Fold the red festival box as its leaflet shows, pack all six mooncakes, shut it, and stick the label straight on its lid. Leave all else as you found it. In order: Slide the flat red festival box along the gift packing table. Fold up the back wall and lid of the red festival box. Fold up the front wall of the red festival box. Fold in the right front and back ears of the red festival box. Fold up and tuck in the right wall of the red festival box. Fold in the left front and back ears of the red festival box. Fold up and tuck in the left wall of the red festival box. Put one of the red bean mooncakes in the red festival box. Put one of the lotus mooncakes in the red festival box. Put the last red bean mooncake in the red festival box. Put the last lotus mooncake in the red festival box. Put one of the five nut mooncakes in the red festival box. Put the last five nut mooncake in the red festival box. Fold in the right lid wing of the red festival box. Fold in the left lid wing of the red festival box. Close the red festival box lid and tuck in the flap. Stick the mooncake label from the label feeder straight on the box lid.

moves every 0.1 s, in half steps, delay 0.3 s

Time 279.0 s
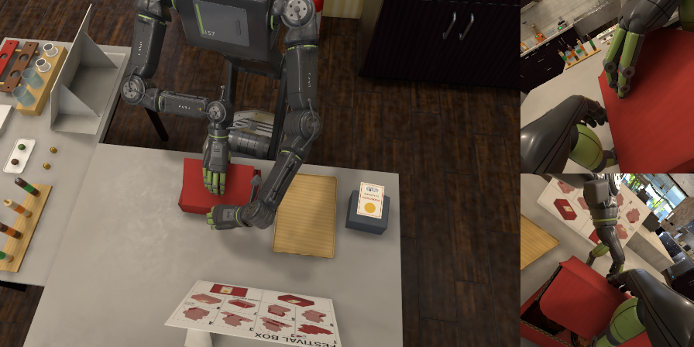C565 R460781381498599489483489402096t515489623i521606624m504607625r487606622l472601604e396745443 L463796354495598522599507491048t514482624i520420625m504418625r488415622l472413609e524740402

Rr501500500 Lt501503500m500499500
R498506504502500499500m500496501 Lt501503500
R502502511489500502500
R506498518480500505500e494506506
R507496524477500504500t500507502i501495502m499495501l500498501e492508507 Lt501502500
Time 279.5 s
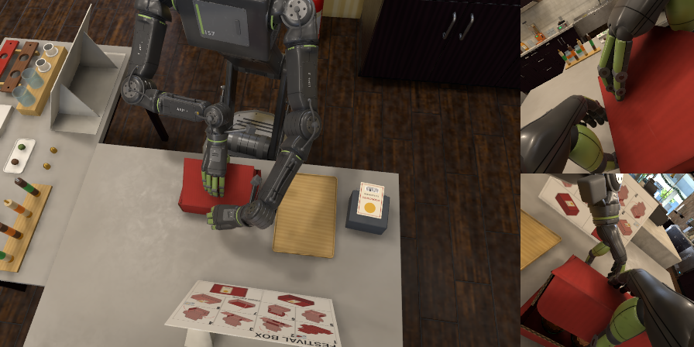C565 R460781380500600495483495402096t515489623i520605624m504606625r487605622l472600604e397743442 L464796354495598521599507491054t514487624i520419625m504417625r488415622l472413609e524740402

R505500527479500503500t501507502
R504508526485500502500t501509502i500496501m500497500l500498501
R503512521t501507502
R502508515t501505501
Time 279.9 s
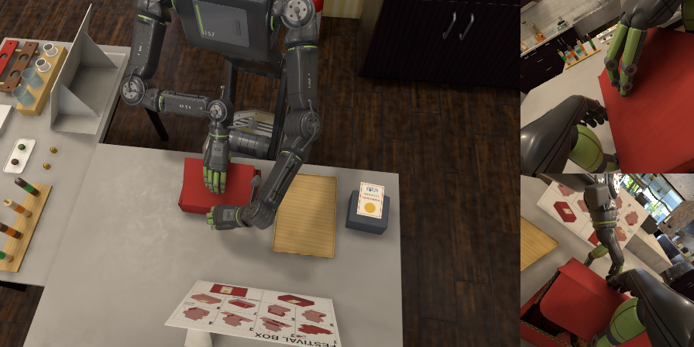C565 R461781382497598482483482403096t514491624i521602625m504603626r488605622l472600604e395745443 L463797354495598522599507491056t514488624i521418625m504416625r488415622l472413609e524741402

Rm501496500
Ri499494502
Rt500504501 Lt500502500i500499500m500499500
R499500503t500503501i500495502m500496501
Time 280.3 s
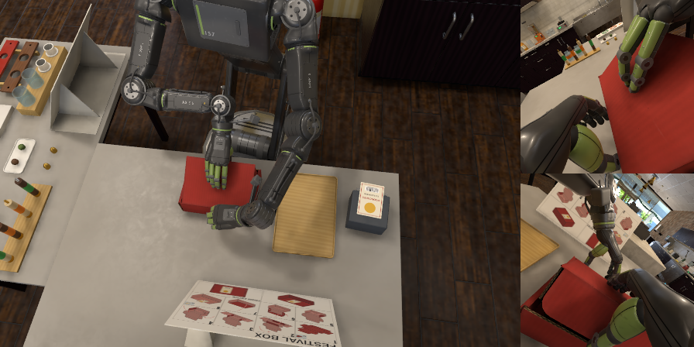C565 R462782385496597475483475405095t514494625i521603625m504604625r488605622l472598605e395747445 L463797354495597522599507491058t515489624i521417625m504416625r488415622l472413609e524741402

R498496497513500499500t500501500i500498500m500499500
R494490490526502496500t500501500i500501500m500501500r500499500
R494486485529502494500r500497500
R495488487523500496500t501503501m500499500r500495500l500501500
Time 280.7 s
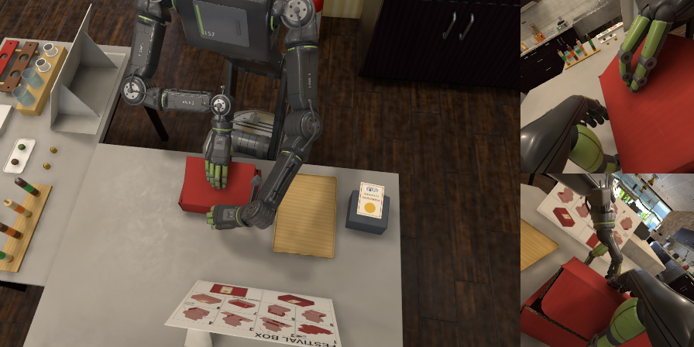C565 R462782385496597475483475405096t514492624i521603625m504604625r488605622l472598605e395748445 L463797354495597522599507491060t515491624i521416625m504416625r488415622l472413609e524741403

R496488493500500500500t501509503i500498501m500496501r499494500
R496486498477500504500t501511503i500496501e493496500
R497488502473500505500i500497501l500499500 Lt501500500
R499490503477500504500m500499500
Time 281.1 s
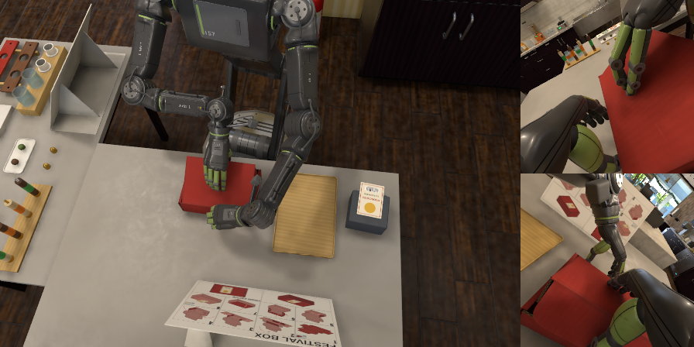C565 R461781384499600493482493402096t514489623i521603625m504604625r488602622l472599605e396745442 L464797354495597522599507491060t514491624i521416625m504415625r488415622l472413609e524741402

R499494503481500504500t500507501
R499496503485500502500 Lt502500500
R499496503487500501500
R499496503489502502500t500506501l500500501
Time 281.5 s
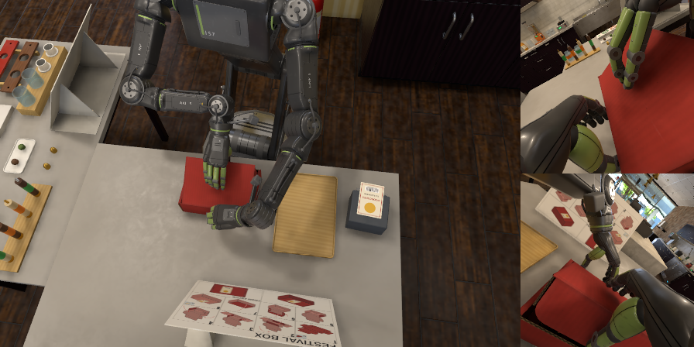C565 R461779383496597478483477404091t515494625i521600626m504601626r487598622l472598605e395745443 L463797354495598522599507491060t514491624i521416625m504415625r488415622l472413609e524741402

R498498501492502502500m500499500 Li500499501
R498500501494500501500
R498500501494500501500 Lt502500500
R498498501493500500500
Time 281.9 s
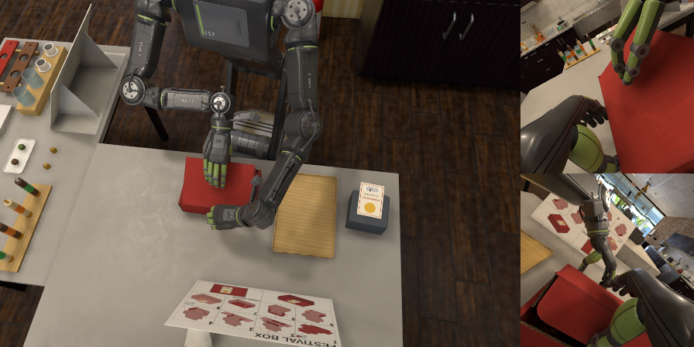C565 R461778383494595469483469406089t515496625i521600626m504600626r487598622l472598605e395746444 L463797354495598522599507491060t514491624i521416625m504415625r488415622l472413609e524741402

Lt503500501
R498500501496500500500
Li500500499
Lt503500500
